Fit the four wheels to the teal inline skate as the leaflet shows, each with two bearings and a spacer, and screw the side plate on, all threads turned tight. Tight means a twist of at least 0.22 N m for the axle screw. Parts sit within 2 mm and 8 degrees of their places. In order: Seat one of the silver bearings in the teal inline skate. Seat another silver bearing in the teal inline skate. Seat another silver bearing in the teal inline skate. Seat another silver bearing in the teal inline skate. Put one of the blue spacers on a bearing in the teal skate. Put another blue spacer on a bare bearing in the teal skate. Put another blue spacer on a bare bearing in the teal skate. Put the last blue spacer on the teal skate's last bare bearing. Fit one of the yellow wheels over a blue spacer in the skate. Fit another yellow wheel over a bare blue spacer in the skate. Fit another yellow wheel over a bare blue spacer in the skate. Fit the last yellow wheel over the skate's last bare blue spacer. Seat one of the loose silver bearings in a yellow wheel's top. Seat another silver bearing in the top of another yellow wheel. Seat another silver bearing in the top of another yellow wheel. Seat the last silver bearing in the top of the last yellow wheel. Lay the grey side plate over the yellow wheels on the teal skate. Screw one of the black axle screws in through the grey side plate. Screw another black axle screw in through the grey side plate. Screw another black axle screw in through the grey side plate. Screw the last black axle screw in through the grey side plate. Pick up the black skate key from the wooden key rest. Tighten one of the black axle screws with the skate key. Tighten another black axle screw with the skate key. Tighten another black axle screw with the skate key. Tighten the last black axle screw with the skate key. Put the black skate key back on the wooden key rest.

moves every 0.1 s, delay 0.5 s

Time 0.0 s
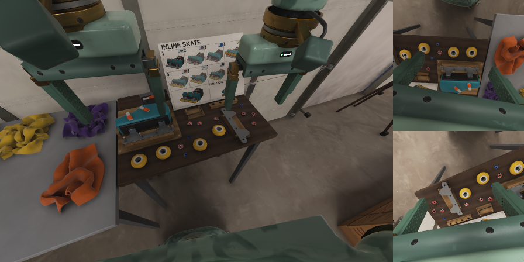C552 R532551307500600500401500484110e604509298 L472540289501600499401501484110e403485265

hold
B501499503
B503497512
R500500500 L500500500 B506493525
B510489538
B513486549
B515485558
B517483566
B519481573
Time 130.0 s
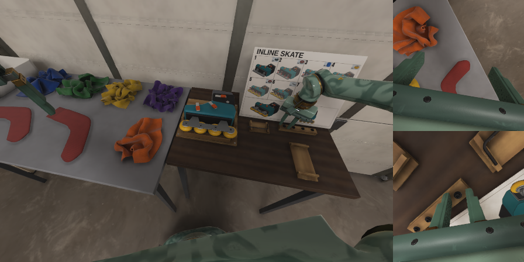C552 R601622350500600500425500566012e623540285 L410552294501600500419501441110e370510235

R499485500
R497474499
R492466499500498500500
R474467499500494500500
R453472498499489500500e490487513
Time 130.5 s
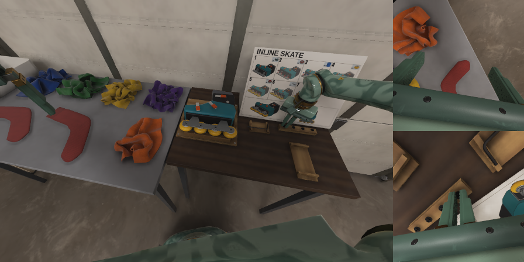C552 R601621350499600500425499566006e623539285 L410552294501600500419501441110e370510236

R439481498499485499500e483487520
R435489498500483500500
R433493498500482500500
R433494498500480501500
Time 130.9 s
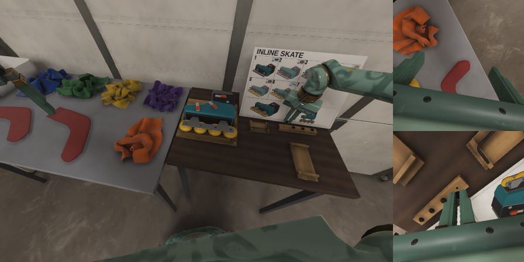C552 R600612350500600501424499565006e624536283 L410552294501600500419501441110e370510236

R433493498500479501500
R433493497500479500500
R433493497500479500500
R433493498500478501500
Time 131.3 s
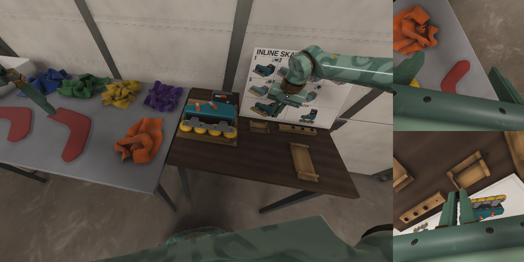C552 R577603349500600500413500549006e618532291 L410553294501600500419501441110e370510236

R433493498500478501500
R434493498500480500500
R433493498501481500500
R434494498501482501500
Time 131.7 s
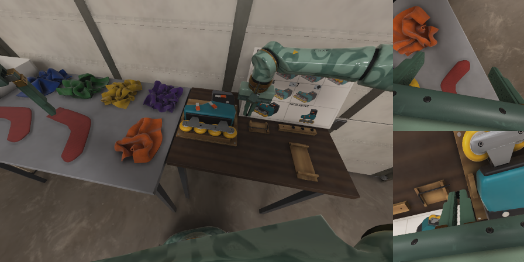C552 R548601348501600500402501521006e604530303 L410553294501600500419500441110e370510236

R436498497500483501500
R442506498500485501500
R462517499501490501500
R484524500501495500500
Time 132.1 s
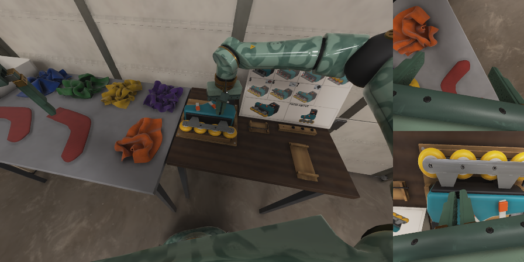C552 R520598347501600499401500489006e582528313 L410552294501600500419500441110e370510236

R498518501501498500500
hold
R501500500
hold
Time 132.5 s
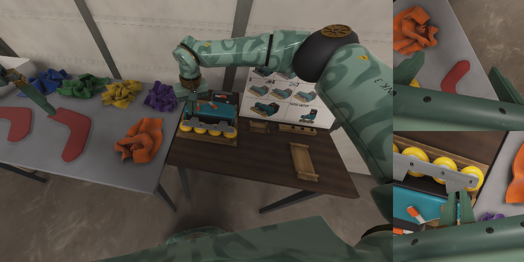C552 R493598345500600499406500465006e558529315 L410552294501600500419500441110e370510236

R501501499
R501505497
R501509494
R501508495
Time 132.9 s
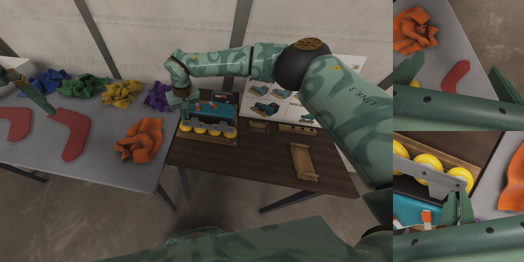C552 R488605345500600500408500460006e553533315 L410552294501600500419501441110e370510236

R501505498
R501504500
R500504500
R500502499
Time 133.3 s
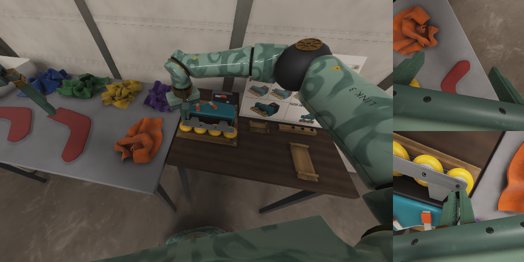C552 R489606345500600500408500461006e553534315 L410553294501600500419501441110e370510236

hold
hold
hold
R500501500
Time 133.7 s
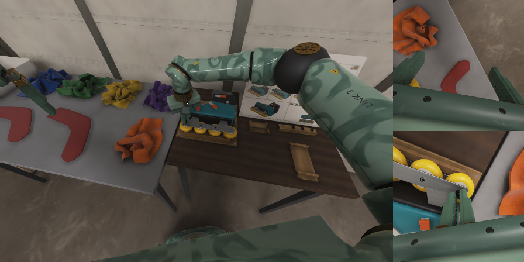C552 R489609344500600500408500461006e554535315 L410553294501600500419501441110e370510236

R500502500500504500500
R500502499500523501500
R500501499500543501500
R500501499500553500500
R500501499500556500500
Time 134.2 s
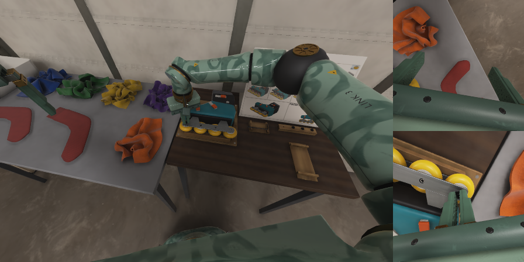C552 R489609344500600500408500461006e554536315 L410553294501600500419501441110e370510236

R500501499500557501500e503511500
R500501499501557501500
R500501499500557501500
R500501499500556501500
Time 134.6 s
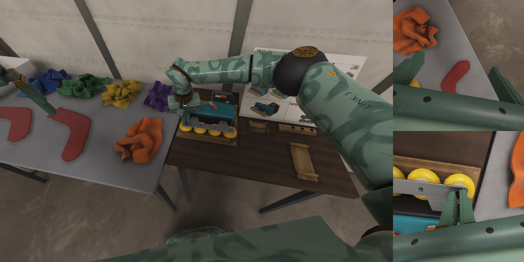C552 R489610344500600500400500492006e554537315 L410552294501600500419501441110e370510236

R500501499500556500500
R500501499500557500500
R500501499501557501500
R500501499501557501500e502514499
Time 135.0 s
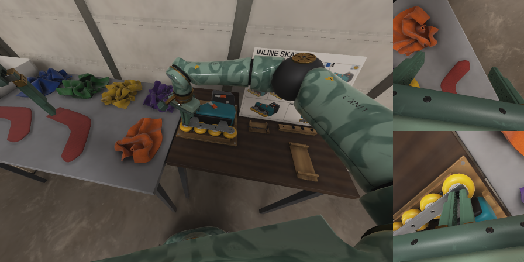C552 R489610344500600500426500568006e555540315 L410552294501600500419501441110e370510236

R500501499500556500500
R500501499500556501500
R500502499501556501500
R500502499500557500500
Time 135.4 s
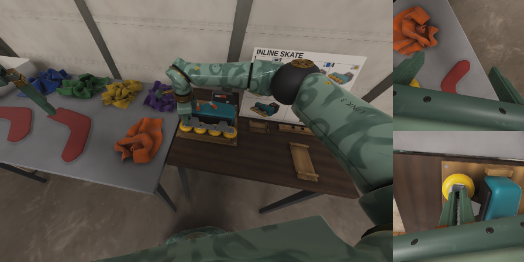C552 R489610344500600500500500600006e555543315 L410552294501600500419501441110e370510236

R500502499500556500500
R500502499500557500500
R500502499500557501500
R500502499500557501500
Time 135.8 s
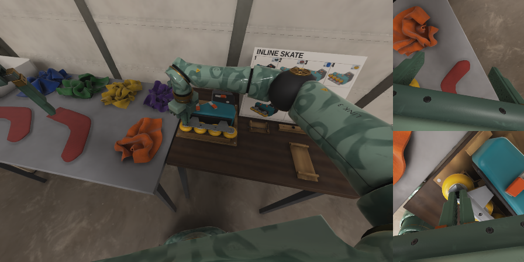C552 R489610344500600500573500568006e556547314 L410552294501600500419501441110e370510236

R500502499500557500500e499507498
R500502499500556500500e498502500
R500502499500557500500e499499500
R500502499500557500500
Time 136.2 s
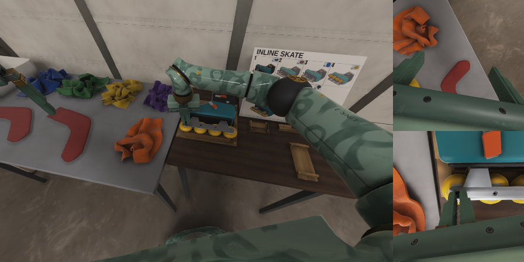C552 R489610344500600500600500492006e556551314 L410552294501600500419501441110e370510236

R500502499500556500500e500502499
R500502499500556500500
R500502499500556501500
R500502499500553501500
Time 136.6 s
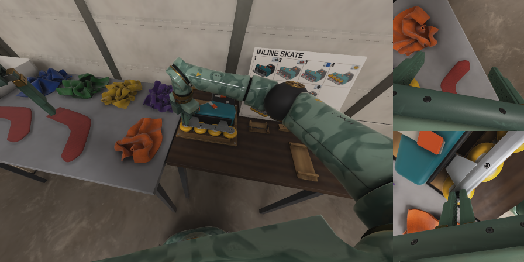C552 R489610344500600500562500421006e555554313 L410552294501600500419501441110e370510236

R500502499500534500500
hold
hold
hold
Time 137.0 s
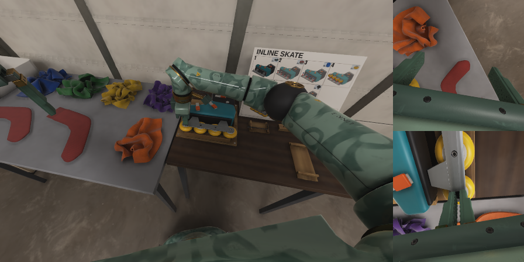C552 R489610344500600500484500401006e555554313 L410552294501600500419501441110e370510236

R500502499500500500513
hold
hold
hold
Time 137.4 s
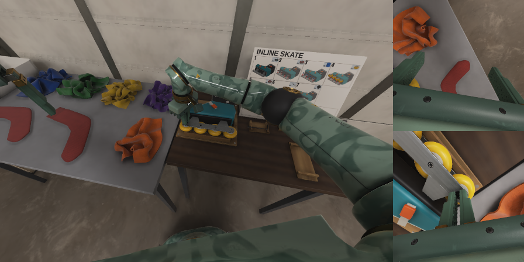C552 R489610344500600500438500422006e554557312 L410552294501600500419501441110e370510236

R500499499500487500500
R500499499499464500500
R501499500499446500500
R501499500500441500500
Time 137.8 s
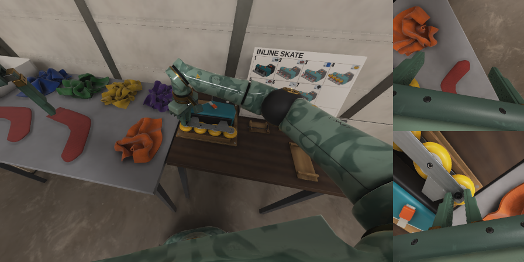C552 R489610344500600500437500422019e555557312 L410552294501600500419501441110e370510236

R500499500500440500500
R500499500499440500500
R500499500499440500500
R500499500500440500500
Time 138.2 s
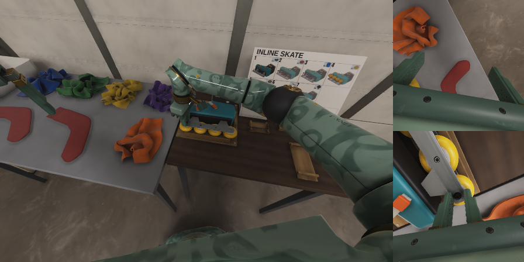C552 R489610344500600500467500406019e555556312 L410552294501600500419501441110e370510236

R501498500500441500500
R501499499500441500500
R500499499500441500500
R500499500500441500500
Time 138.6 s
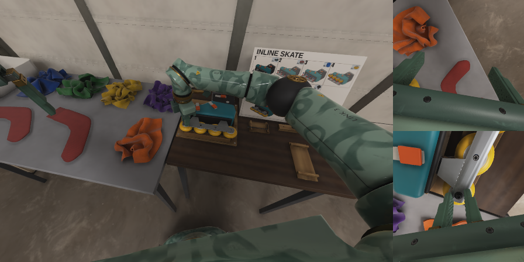C552 R489610344500600500551500414019e555551314 L410552294501600500419501441110e370510236

R500499500499441499500
R500499500500441499500
R500499499500440500500
R500499499499441500500e500495500
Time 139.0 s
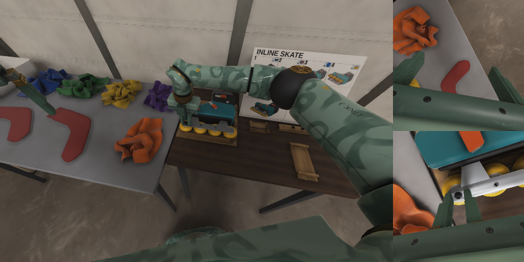C552 R489610344500600500599500485019e556546315 L410552294501600500419501441110e370510236

R500499500499440500500
R500499500500440500500
R500499500500441500500
R500499499500440499500
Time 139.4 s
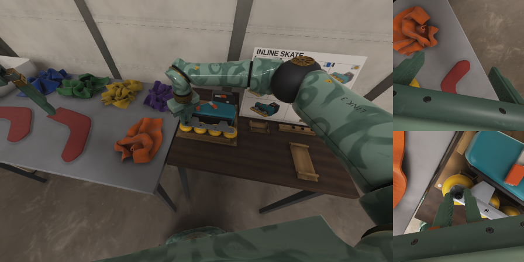C552 R489610344500600500576500565019e555541315 L410552294501600500419501441110e370510236

R500498500500441500500
R500499499499441500500
R500499500500441499500
R500499500500441499500
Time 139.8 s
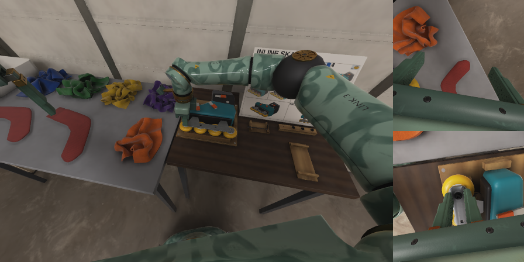C552 R489610344500600500498500600019e554538315 L410552294501600500419501441110e370510236

R501499499500453500500
R500499499499476500500
hold
R500500500500500500500
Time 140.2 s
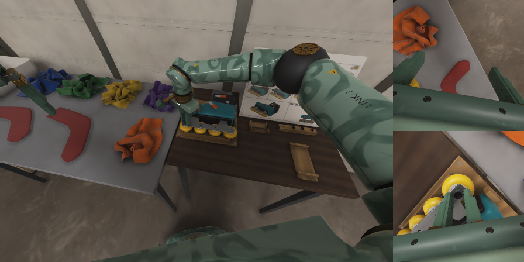C552 R489610344500600500422500563019e554535315 L410552294501600500419501441110e370510236

hold
hold
R501499499500500500481
hold
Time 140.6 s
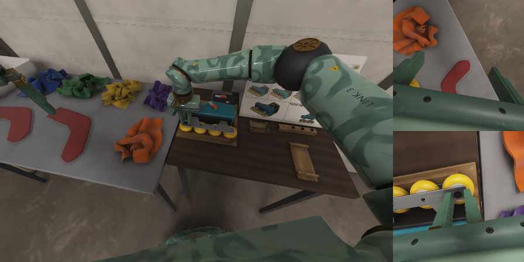C552 R489610344500600500401500514019e553533315 L410552294501600500419501441110e370510236

hold
R500500500
R500500500500513500500
R500500500500536500500
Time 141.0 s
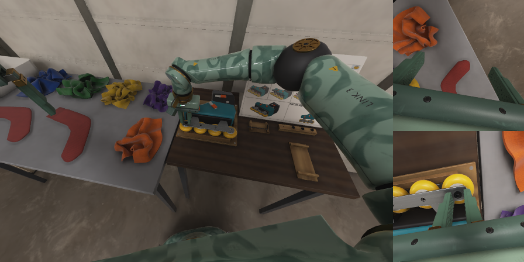C552 R489610344500600500401500515019e553533315 L410552294501600500419501441110e370510236

R500500500500553500500e503508500
R501500500501559500500
R501500499501560501500
R501500499501559501500
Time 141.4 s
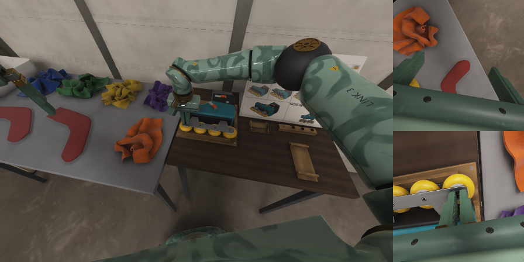C552 R489610344500600500401500516006e553533315 L410552294501600500419501441110e370510236

R501500499500560501500
R501500500500560500500
R501500500500559500500
R501500500501560500500
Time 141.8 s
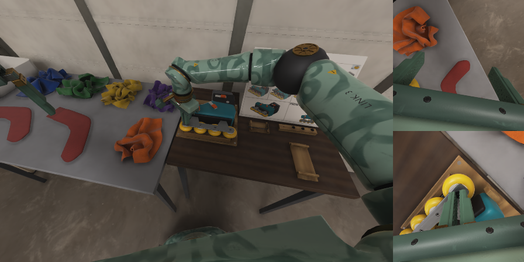C552 R489610344500600500439500580006e554535315 L410552294501600500419501441110e370510235

R501500499501560500500
R501501499500559500500
R500501500500559500500e502512498
R500501499501560500500
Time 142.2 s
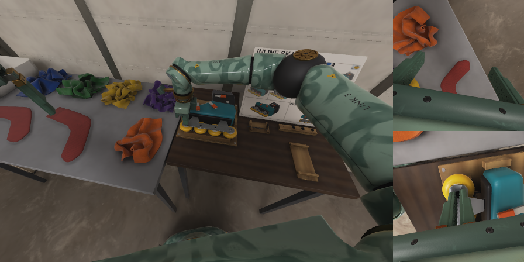C552 R489610344500600500522500598006e555538315 L410552294501600500419501441110e370510236

R500501499501560500500
R500501499500560501500
R500501499500560501500
R500501499500559500500
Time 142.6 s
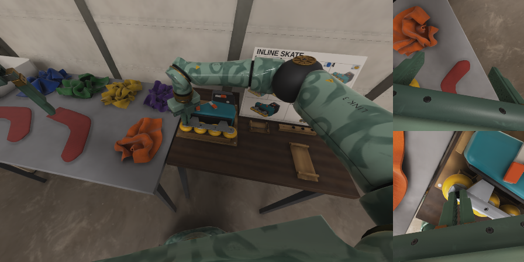C552 R489610344500600500589500546006e555541315 L410552294501600500419501441110e370510236

R500501499500559500500
R500501499500559500500
R500501499501559501500
R500501499501560501500
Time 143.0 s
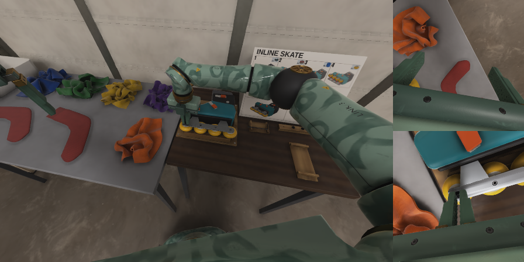C552 R489610344500600500592500461006e556546315 L410552294501600500419501441110e370510236

R500501499500560501500e499516496
R500501499500559500500
R500501499500546500500
R500501499500524501500
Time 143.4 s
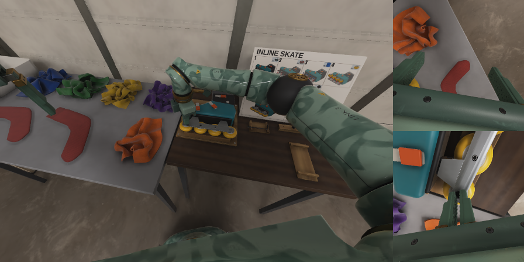C552 R489610344500600500530500405006e556550314 L410552294501600500419501441110e370510236

hold
hold
hold
R500501499500499500513
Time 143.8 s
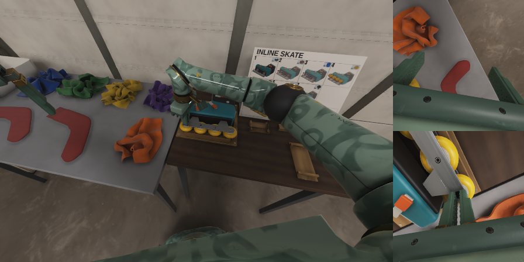C552 R489610344501600500447501415006e555555313 L410552294501600500419501441110e370510236

hold
hold
hold
R500500499500487500500
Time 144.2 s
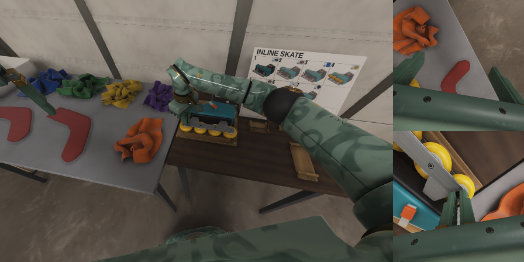C552 R489610344500600500437500422006e555557312 L410552294501600500419501441110e370510236

R500500500500464499500
R500499500499447499500
R500498500499441500500
R500499500500440500500
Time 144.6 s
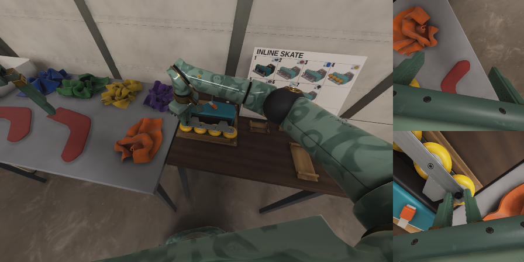C552 R489610344500600500438500422019e555557312 L410552294501600500419501441110e370510236

R501500499500441500500
R500499499500440500500
R500499500499441500500
R500499500499441499500
